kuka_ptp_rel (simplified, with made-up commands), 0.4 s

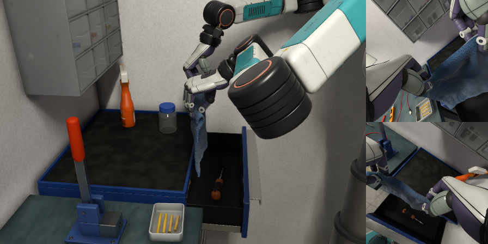R joints 75 -5 -90 72 70 -66 44, 449 230 380, -36 -5 -93, 73 61 -31, 0, tips 14 41 123, 20 53 121, 4 51 125, -12 48 119, -28 50 106. L joints -3 67 -26 139 4 -92 93, 368 345 370, 17 13 -98, -75 -62 -21, 0, tips 15 -39 122, 19 -53 120, 5 -51 124, -13 -48 119, -28 -50 106. Torso joints 647. Camera -232 933 765, 66 -60 -45, -68 -73 -2

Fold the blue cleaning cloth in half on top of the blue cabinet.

R: PTP_REL {A1 -1.28, A2 0.52, A3 -0.66, A4 0.64, A5 0.01, A6 -0.85, A7 0.36}
L: PTP_REL {A1 -0.98, A2 -0.98, A3 -1.52, A4 -0.07, A5 -1.12, A6 0.03, A7 0.70}
